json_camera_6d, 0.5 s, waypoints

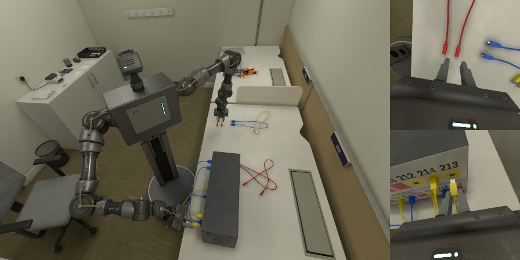R -16 477 926, 77 53 35, -18 71 -68, 15. L 219 -82 1533, 11 61 79, 99 2 -15, 27. Base. Camera 1127, -9 -70 -71
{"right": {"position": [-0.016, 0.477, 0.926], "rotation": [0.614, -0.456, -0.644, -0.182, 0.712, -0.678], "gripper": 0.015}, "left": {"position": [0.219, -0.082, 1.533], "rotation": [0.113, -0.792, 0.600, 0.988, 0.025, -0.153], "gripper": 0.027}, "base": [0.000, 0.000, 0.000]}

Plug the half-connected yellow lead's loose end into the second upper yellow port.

{"right": {"position": [0.002, 0.480, 0.923], "rotation": [0.614, -0.456, -0.644, -0.182, 0.712, -0.678], "gripper": 0.000}, "left": {"position": [0.220, -0.082, 1.533], "rotation": [0.114, -0.791, 0.601, 0.988, 0.026, -0.153], "gripper": 0.027}, "base": [0.000, 0.000, 0.001]}
